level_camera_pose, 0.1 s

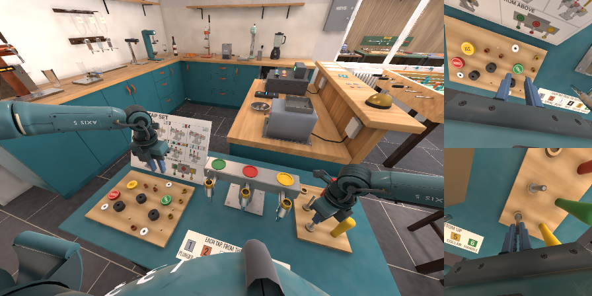R 321 499 226, 0 100 0, 92 0 39, 7. L -236 412 371, 0 100 -1, 98 -1 -22, 28. Base. Head 11 40. Camera 591, 0 64 77, 100 0 0
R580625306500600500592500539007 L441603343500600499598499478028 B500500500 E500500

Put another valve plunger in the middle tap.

R580622306499600500592501539000
